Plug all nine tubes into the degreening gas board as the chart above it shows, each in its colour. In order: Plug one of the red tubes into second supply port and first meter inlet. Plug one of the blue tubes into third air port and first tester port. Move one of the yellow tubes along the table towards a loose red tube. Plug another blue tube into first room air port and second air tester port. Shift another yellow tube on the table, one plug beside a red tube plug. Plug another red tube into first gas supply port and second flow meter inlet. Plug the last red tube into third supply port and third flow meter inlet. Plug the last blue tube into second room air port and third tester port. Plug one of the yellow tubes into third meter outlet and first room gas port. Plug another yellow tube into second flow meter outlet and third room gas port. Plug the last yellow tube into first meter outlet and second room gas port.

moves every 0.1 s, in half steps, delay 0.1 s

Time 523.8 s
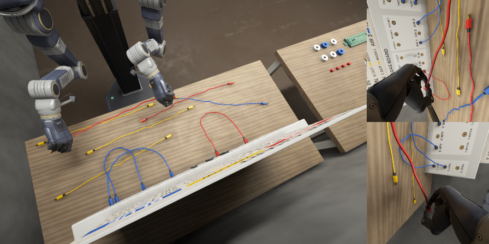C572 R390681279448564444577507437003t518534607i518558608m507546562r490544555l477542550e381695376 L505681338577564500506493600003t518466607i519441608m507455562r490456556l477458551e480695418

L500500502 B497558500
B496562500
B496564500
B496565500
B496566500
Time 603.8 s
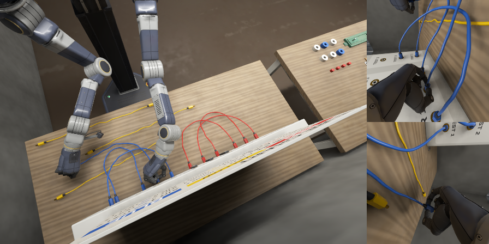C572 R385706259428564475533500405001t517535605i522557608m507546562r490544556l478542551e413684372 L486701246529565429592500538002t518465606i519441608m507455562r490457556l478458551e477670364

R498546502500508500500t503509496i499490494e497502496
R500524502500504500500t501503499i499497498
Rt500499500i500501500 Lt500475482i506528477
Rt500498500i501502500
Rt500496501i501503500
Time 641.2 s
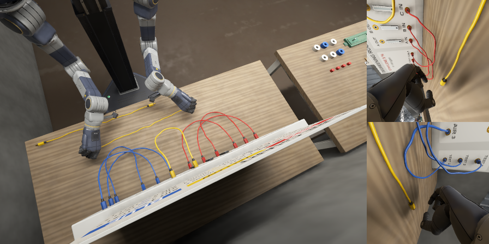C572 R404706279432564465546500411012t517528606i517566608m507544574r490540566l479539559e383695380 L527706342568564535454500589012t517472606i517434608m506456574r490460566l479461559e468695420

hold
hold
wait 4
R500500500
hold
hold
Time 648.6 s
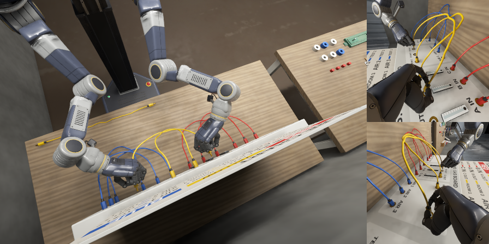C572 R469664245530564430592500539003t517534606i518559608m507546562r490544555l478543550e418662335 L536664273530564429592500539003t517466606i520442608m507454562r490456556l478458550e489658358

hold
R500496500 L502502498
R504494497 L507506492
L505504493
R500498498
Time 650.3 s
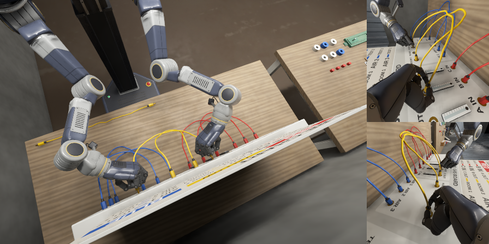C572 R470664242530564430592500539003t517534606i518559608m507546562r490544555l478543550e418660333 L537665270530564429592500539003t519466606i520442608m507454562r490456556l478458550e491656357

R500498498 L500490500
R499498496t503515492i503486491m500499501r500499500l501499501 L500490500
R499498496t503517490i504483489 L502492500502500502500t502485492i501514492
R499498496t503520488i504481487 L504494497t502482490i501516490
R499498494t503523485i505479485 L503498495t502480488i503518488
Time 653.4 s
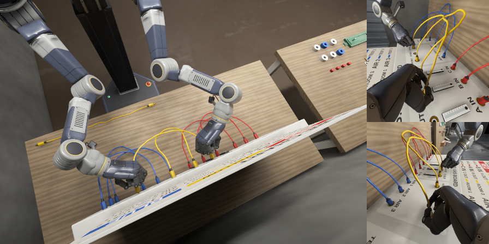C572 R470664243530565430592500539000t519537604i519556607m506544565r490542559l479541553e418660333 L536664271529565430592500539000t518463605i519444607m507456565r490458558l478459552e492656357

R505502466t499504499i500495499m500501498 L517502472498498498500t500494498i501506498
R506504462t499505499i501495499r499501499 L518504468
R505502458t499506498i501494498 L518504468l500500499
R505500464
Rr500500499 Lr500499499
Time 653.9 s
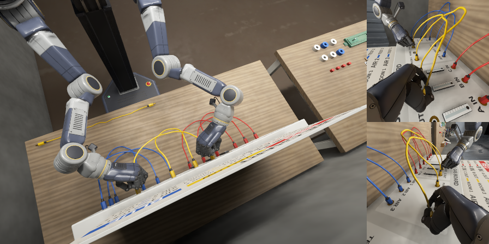C572 R471664241531565431592500540000t520537604i519556605m506545563r490543557l478542551e417657330 L537664270529565430592500538000t520462604i519444605m507455563r490457556l478458551e494654357

Rt498506499
R503500467
hold
R502500471 L513500477
R500500490 L506502491e489502496
R499500504t498505499i500495500e510512518 L499502504
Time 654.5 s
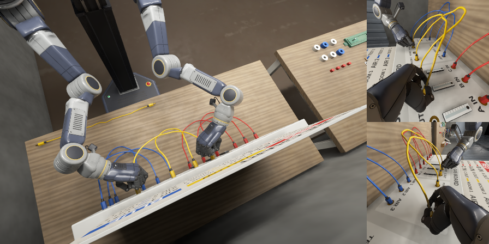C572 R471664241531565430591500540000t520537604i519556605m506545563r490543556l478542551e417657330 L537664270529565429592500538000t520462604i519444605m507455563r490457556l478458551e494654357

R499502506t498501500i500499500m500499503r500499502l500500501 L497502505t499499500i500501500m500501503r500501502l501500501
R496494511500504500500t499494502i499506501m500500506r500499504l501498506 L494494509502496502500t499506502i499493501m500501506r500502506l501502506
R486470532500510500500t499491503i499510502m500497508r500498509l501498507 L484470530500490500500t499510504i498489502m500501510r500503509l501503507
R470450551500518502500t499490503i498510502m500499508l501498506 L470450551500482500500t499510503i498490501m500501508l501502507
R445448561500526500500t499494501i499505501m500500505r500499505l500499504 L457446568500474500500t499506501m499500506r500501505
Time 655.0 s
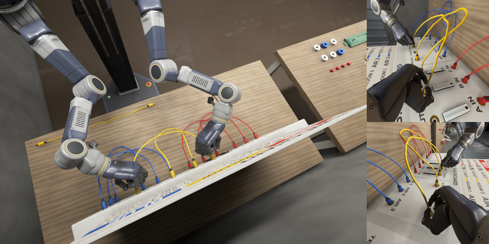C572 R469662244528564429593499536004t518533606i518561607m506544568r490541560l479540556e419661335 L536662272532564431591500542004t518467606i518439607m507456569r490459561l478460555e489657357

R425464559500532500500t500498499m500501503 L449458570500468500500t500502499i500498500
R410486548500534500500t500500499r500500501e494540538 L445480561500466500500l500500501e433542522
R403504535502534500500m500500501e487538535 L446496552502466500500e432542529
R400512529502534502500e478538533 L447502548502466500500i500501500
R400516531500534502500e474538532 L445504548500468500500
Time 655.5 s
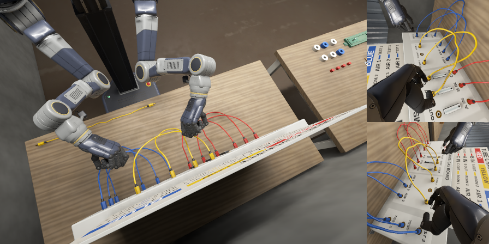C572 R448655258507564424600499508012t517528606i517566608m506543574r490541566l478539560e417672347 L523654290551564443575500566013t517472606i518433608m506456574r490460566l479461559e472669363

R401522533500534502500e471540535 L446506552500468500500
R402528531500532502500e467538538 L448508552500468500500
R406536530500532500500 L449510548500468500500
R410542529500530500500 L450514545502470500500
R412548527500530502500 L452516545502470500500
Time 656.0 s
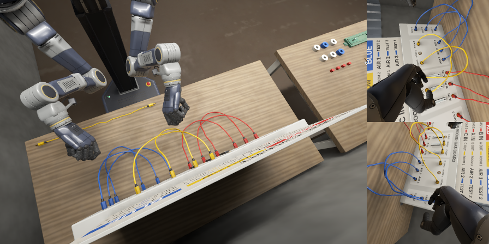C572 R421662267483564425597499477012t517528606i517566608m506543574r490541566l478539560e408683358 L510656304566564461551500586012t517472606i518434608m506456574r490460566l479461559e458680377

R414550528500530502500 L452518545500472500500
R414550528500528500500 L452520545500472500500
R414550528500528500500 L452524545500470502500
R414548528500530500500 L452534545500470502500
R412544529500530500500 L453542547500470500500
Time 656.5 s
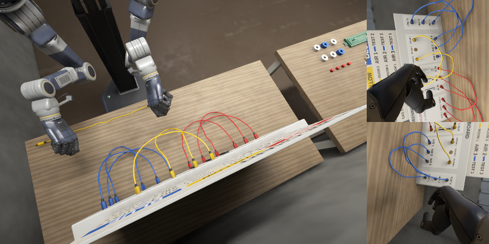C572 R395676275463564433587500451012t517528606i517566608m506543574r490541566l478539560e390693374 L497662317574565481525500597012t517472606i518434608m506456574r490460566l479461559e453688394

R410542531500530500500 L453552549500470500500
R409538532500532502500 L451562547500468500500
R408534530500532502500 L449570548502468500500
R410534529500530500500 L451576547500468502500
R410534529500530500500e437482550 L453578547500468502500
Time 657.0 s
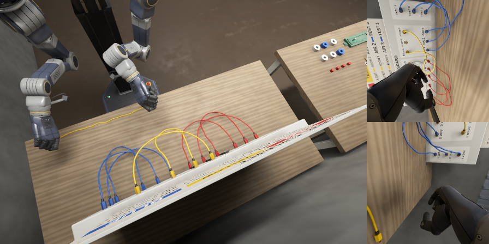C572 R369687283444564447569500428012t517528606i517566608m506543574r490541566l478539560e366694390 L483677331577564503496500600012t517472606i518434608m506456574r490460566l479461559e459693411

R416538528500532500500 L459580546500468502500
R430552519500532500500 L473582536500468500500
R449560509500528502500 L489580527500472500500
R472554502500522502500 L501564516500478502500
R488540501500514500500 L508544509500484502500
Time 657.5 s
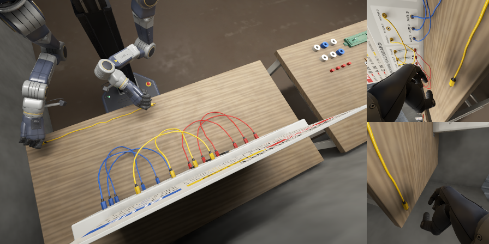C572 R348700289432564465545500411012t517528606i517566608m506543574r490541566l478539560e356690401 L474700342573564525468500595012t517472606i518434608m506456574r490460566l479461559e464695417

R496518501500506500500 L507522505
hold
R500498502
hold
hold
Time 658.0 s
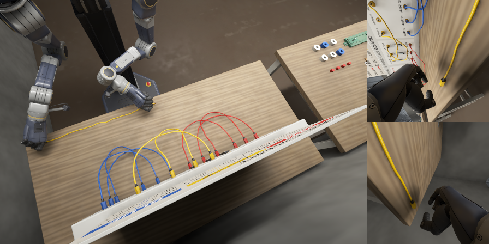C572 R346706289429564470540501408012t517528606i517566608m506543574r490541566l478539560e357690401 L475706344571564530461500592012t517472606i518434608m506456574r490460566l479461559e465695417

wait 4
L502498502
hold
hold
R503528504505502503500 L498530500505500503500
R505554503509504504500 L496556499511500506500
R502554502509502502500 L498556498
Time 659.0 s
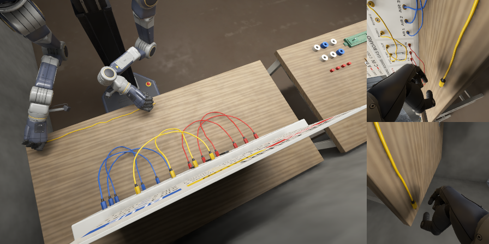C572 R346708289429564471539502408012t517528606i517566608m506543574r490541566l478539560e357690401 L475708343570564531461498592012t517472606i518434608m506456574r490460566l479461559e465695417

R500540502504500501500t500504500i500495500 L498542500502500502500t500496500i500504500
R501522504t500505500i501495500 L500524502t500495500i500505500
R501508504i501495500 L501508504500500502500
R501504504i501494500 L501504504i501505500
Lt500498500i501505500
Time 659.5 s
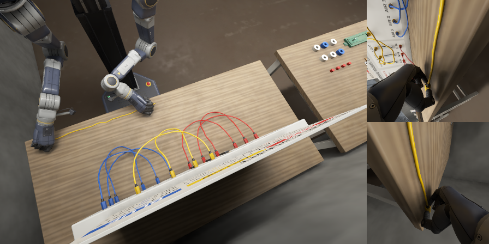C572 R347718289428564474538506408006t517532607i518562608m506543574r490541566l478539560e357690401 L474718343569564534461494592007t517468606i518437608m506456574r490460566l479461559e465695417

Rt500502500i501494500 L500506502
Rt501502498i501496497 Lt500498500i501505500
R499506504t501510494i502489493m500500498r500500498l501501498 Lt501499498i501504498
Rt503517489i504483487m500500497r500500497 L499506504502500500500t501490494i502511494m500500497r500500498l500500498
Rt503519489i504482488m500500497l501500497 Lt502483490i503518489r500500497l501500497
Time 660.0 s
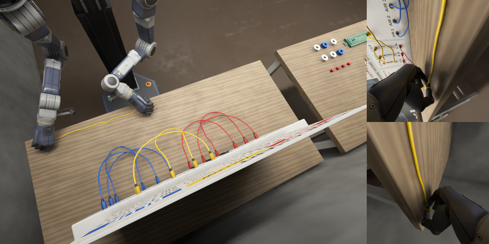C572 R347718289428564474538506408004t517533606i518559608m506543574r490541565l478539559e357690401 L474718343569565533461494592004t517467607i518439608m506456574r490460566l479461559e465695417

Rt502520489i504481489m500500497r500500497l501500497 L499504504t502481489i504519489m501500497
Rm500500497r500500497 Li504519489m501500497r500500497l501499497
R500496502t502524485i505477485m500500497l500500498 L498498502t503477485i503522485m500500497r500500497
R507472503502494502500t503526482i506476482m500500497r500500497l500500498 L500472502502506500500t504475483i505524484m500500497l500500498
R519442502500488500500t503527481i506475481m500500497l500500498 L507444496500512500500t504474482i506524483m500500497r500500497l500500498
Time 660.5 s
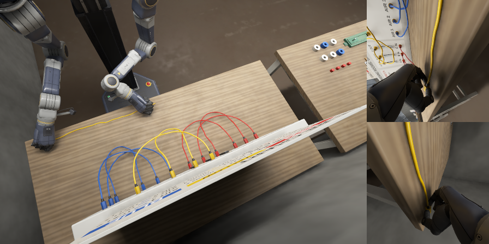C572 R347718289428564475538506408002t518534607i518558608m506543569r490541561l479540555e357690401 L474718343569564534461493592002t518465606i518441607m507456570r490460562l479460555e465695417

R543426499498482500500t503524484i505478484m500500497r500501497l500501498 L523428491500518500500t503478485i504521486m500500497l500500498
R564422495500476500500t502520487i504481488m500500497r500501497l500501498 L537424484498524500500t502482488i504518489m500500497r500499497l500499498
R572424491500472498500t501515490i503485491m500500497l500501498 L545426480498528500500t501486491i503514492m500500497r500499497l500499498
R574426491500472498500t501514492i503486492r500501498l500501498 L549426481500528500500t500484490i503515491m500500497l500499498
R574426491500474498500m500501498 L549426481498528500500t501481487i504518488r500499498e491498498
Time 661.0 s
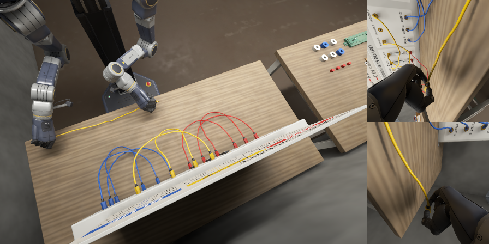C572 R360699287434565461555506417002t518534607i518558609m507544564r490541557l478541552e360692396 L481699338573565520479494598002t519465607i518441608m506456565r490459558l479460552e467695418

R574426491500474498500 L547426480498528500500t502478485i505520486m500499498l500499499
R574426491500472500500r499502499 L545428480498528498500t502476483i504522484r499498499
R572426491498472500500 L547428482498526498500t503474480i506524481
R572428491498472498500 L547428482498526500500
R572428491500472498500e602482430 L547426480498528500500
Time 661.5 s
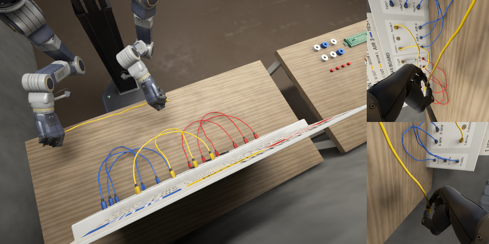C572 R381679284447565445575505434003t518534607i518558609m506545562r490543555l478541551e379695381 L495679332576565499505495600002t519465607i519441608m506455562r490458556l478458551e462694413

R574428491500474498500 L547426480500528498500
R576430490500472498500 L549432479500528498500
R580436489500472498500 L550440477498530500500
R585446488500470498500t501516490i503485490 L552448477498530500500
R591460487500470500500t501514491i503486492m500501500 L555458472498532500500e520454410
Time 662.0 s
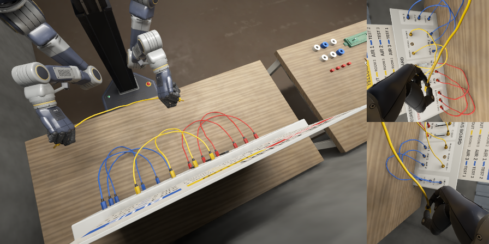C572 R403660280465565433590503456003t518534607i518558609m506545562r490543555l478541551e403687362 L508660324572566478532496595002t520465607i518441608m506455562r490457556l478458551e455687390

R595472486500470498500t501515491 L557472468498532500500e533456422
R599484485500468498500t501514492 L555484468498532498500e543464440
R601494483500468498500 L555494468498532498500e549468453
R601500483499470496500 L556500466498530500500e553468460
R601500483497470496500t501518489i503483489 L554502466498530500500e556468466
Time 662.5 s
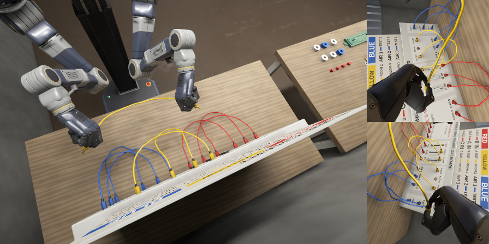C572 R431653275487566426599503485003t518533607i518558609m506545562r490543555l478541551e413679355 L523654314562565457559498581002t520465607i518441608m506455562r490457556l478458551e465676370

R599500485498468498500t502520487i504481487 L554502466498530500500e557466468
R599502485500468498500t502523485i504479485 L554502464498530500500t500476481i505523483
R598504481499470496500t503525482i504477482 L554502464498530500500t500478484i505521486
R597506475499470496500t503527480i505475480e523470481 L553506460498530500500t499482487i504517489m500499499r500499499l500499499
R591512466498472498500t504528479e523464475 L551514450498528500500t499487491i503514492
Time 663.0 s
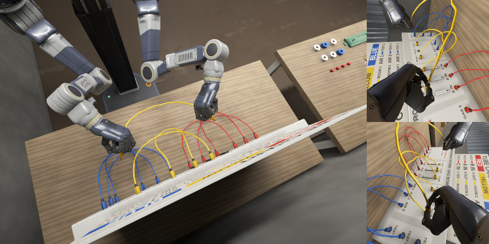C572 R460654269510565425599501514003t518534607i519558609m506545562r490543555l478541551e419674351 L538655303546565440579499561002t519465607i518441608m506455562r490457556l478458551e482666361

R580522454498474498500i506474479e515464466 L547522441498524500500t499486490i503515491
R561532442500478498500 L539530433498520500500t501483488i504517489m500500501
R544534438499484496500 L529534433500516498500t502480486i505519487l500501501
R526528450499490496500 L517528447500510498500t503477485i505521485r500500501
R511520467500494498500 L507518466498506500500t504475482i506524482
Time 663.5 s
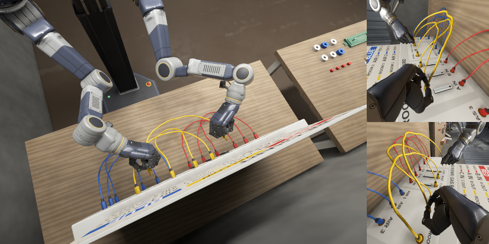C572 R482661256527565429593500536003t518534607i518558609m506545562r490543555l478541551e422664342 L551662285532565431591500542003t517465606i518441608m506454562r490457555l478457550e497656359

R503508483t503527479 L501508485t504474481i506525481l501500500
Rt502523483i505477483l500501500 L498500498t503476483i505523483
Rt502519487i504481487m500501498r500501499l500501499 Lt502480486i504520486m500500499r500499499l500499499
Rt501515490i503484490 Lt502484490i503516490m500500498r500499498
Rt501514491i503486491m500500499r500500499 L496500501t501488492i502513492
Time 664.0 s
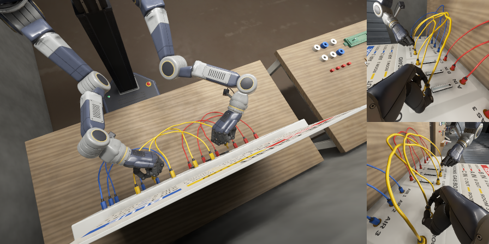C572 R484664251529564429592500538003t518534607i519558609m506546562r490544555l478542551e422661339 L552664281530564429592501539003t517465606i519441608m506454562r490456556l478458550e500653359

Rm500499501 Lm500501500
Lm500500501r500501501l501501501
hold
R496498503i503486492m500500501r500500501l501500501
hold
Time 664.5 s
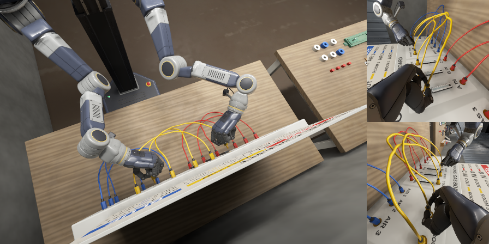C572 R484664251529564429592500538003t518534607i518558609m507545562r490544554l478542550e422661339 L552664281530564429592501539003t517466606i518441608m506455562r490457555l478458550e500654359

L496498501
hold
hold
R502498498 L498496492
R507498492 L501498484
R506496491 L501498485
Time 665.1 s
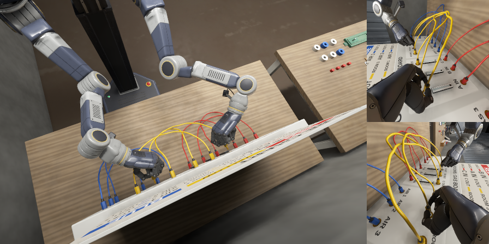C572 R485664250529564429592500538003t518534607i518558609m506545562r490544556l478542551e422661338 L552664279530564429592501539003t517466606i518441608m506454562r490457556l478458551e500653359

R503498493 L500498492
R501498496 L501496496t502487493m500500501
R499498496 L500496498
R497498496 L500496498
L498496498
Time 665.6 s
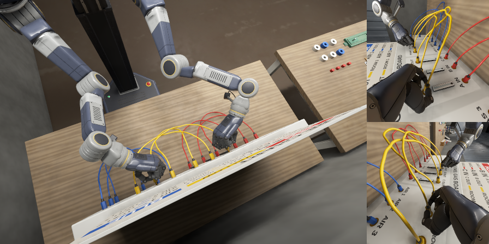C572 R486664248529564429592500538003t518534607i518558609m506545562r490544556l478542551e422659337 L553664277530564429592501539003t517466606i518441608m506454563r490457556l478458551e502651358

R497496496t501517490i503484489 L500494498
R497496495t502519488i504481487
R497498495t502522486i504479485 L499496496t502486492i503514491
R498498492t503524484i504477483 L501498496t502483490i503516489
R498498490t503526481i505475480 L501498494t502480488i504518487
